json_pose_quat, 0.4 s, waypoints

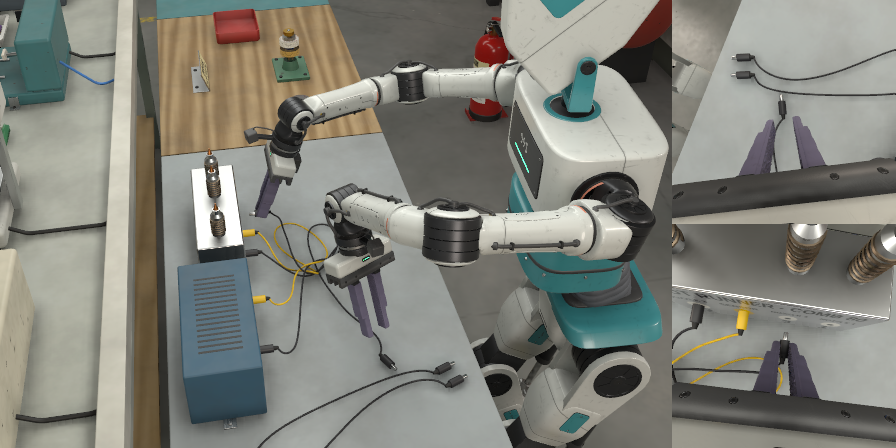R 651 -275 858, 34 3 -94, 10 -100 0, 14. L 439 142 878, -19 28 -94, 83 55 0, 29. Base. Camera 590 1292 2052, -5 -78 -62, -100 8 -1
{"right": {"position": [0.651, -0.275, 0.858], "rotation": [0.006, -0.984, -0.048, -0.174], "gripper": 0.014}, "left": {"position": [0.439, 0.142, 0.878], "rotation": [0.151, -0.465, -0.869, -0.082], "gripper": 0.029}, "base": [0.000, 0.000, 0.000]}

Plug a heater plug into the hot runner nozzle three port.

{"right": {"position": [0.675, -0.273, 0.858], "rotation": [0.006, -0.984, -0.049, -0.174], "gripper": 0.000}}
